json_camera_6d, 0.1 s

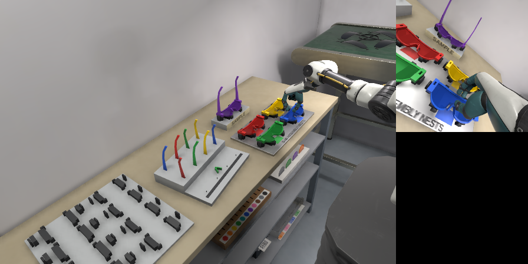R 413 -103 1235, 8 82 57, -75 -32 57, 14, tips 18 34 123, 24 63 125, 7 63 125, -10 40 66, -22 39 59. Base. Camera 697, -9 -82 -56
{"arm": {"position": [0.413, -0.103, 1.235], "rotation": [-0.655, 0.472, -0.589, -0.751, -0.325, 0.575], "gripper": 0.014, "thumb": [0.018, 0.034, 0.123], "index": [0.024, 0.063, 0.125], "middle": [0.007, 0.063, 0.125], "ring": [-0.010, 0.040, 0.066], "little": [-0.022, 0.039, 0.059]}, "base": [0.000, 0.000, 0.000]}

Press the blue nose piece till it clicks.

{"arm": {"position": [0.413, -0.096, 1.236], "rotation": [-0.655, 0.471, -0.591, -0.751, -0.320, 0.578], "gripper": 0.024, "thumb": [0.010, 0.025, 0.125], "index": [0.024, 0.063, 0.125], "middle": [0.006, 0.064, 0.126], "ring": [-0.010, 0.040, 0.066], "little": [-0.021, 0.039, 0.059]}, "base": [0.000, 0.000, 0.000]}
